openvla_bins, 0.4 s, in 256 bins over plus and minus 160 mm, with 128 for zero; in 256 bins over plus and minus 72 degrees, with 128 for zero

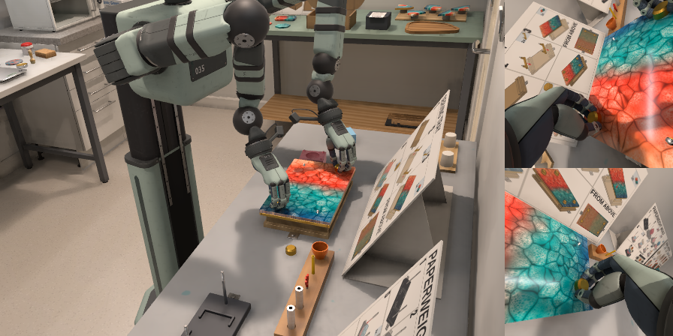R 61 76 1139, 7 86 50, 50 40 -77, 16, tips 12 25 104, 19 54 106, 3 52 105, -10 47 102. L 224 -5 1261, 7 86 51, -49 -41 77, 16, tips 10 -26 104, 18 -54 105, 2 -54 106, -10 -47 102. Base. Camera 700, -7 -87 -49

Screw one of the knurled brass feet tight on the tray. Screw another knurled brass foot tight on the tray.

129 128 128 133 194 166 2 128 128 128 128 128 128 128 128 128 128 128 128 129 127 128 132 194 166 3 129 129 128 128 128 128 128 129 128 128 128 128 128 128 128
